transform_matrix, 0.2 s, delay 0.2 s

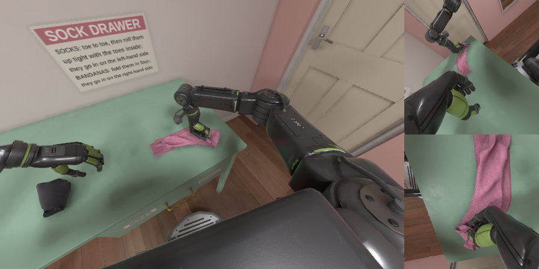R 442 -167 220, -50 -67 -54, 31 45 -84, 0, tips 16 45 121, 21 59 126, 3 54 124, -13 51 122, -28 53 109. L 378 275 296, 1 0 -100, -19 98 -1, 31, tips 15 -24 124, 21 -70 125, 4 -70 125, -12 -70 122, -28 -73 109. Base. Head -18 52. Camera 94 -21 722, 58 -19 -79, -31 -95 0
right matrix: -0.808 0.313 -0.499 0.442 0.589 0.446 -0.674 -0.167 0.011 -0.839 -0.544 0.220; gripper: 0.000; thumb: 0.016 0.045 0.121; index: 0.021 0.059 0.126; middle: 0.003 0.054 0.124; ring: -0.013 0.051 0.122; little: -0.028 0.053 0.109
left matrix: -0.981 -0.194 0.009 0.378 -0.194 0.981 -0.004 0.275 -0.008 -0.006 -1.000 0.296; gripper: 0.031; thumb: 0.015 -0.024 0.124; index: 0.021 -0.070 0.125; middle: 0.004 -0.070 0.125; ring: -0.012 -0.070 0.122; little: -0.028 -0.073 0.109
base: 0.000 0.000 0.000
head: -0.313 0.909

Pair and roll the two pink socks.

right matrix: -0.813 0.284 -0.508 0.446 0.582 0.406 -0.705 -0.164 0.006 -0.869 -0.495 0.216; thumb: 0.019 0.070 0.108; index: 0.020 0.039 0.118; middle: 0.004 0.048 0.120; ring: -0.013 0.052 0.122
left gripper: 0.032; thumb: 0.015 -0.023 0.124
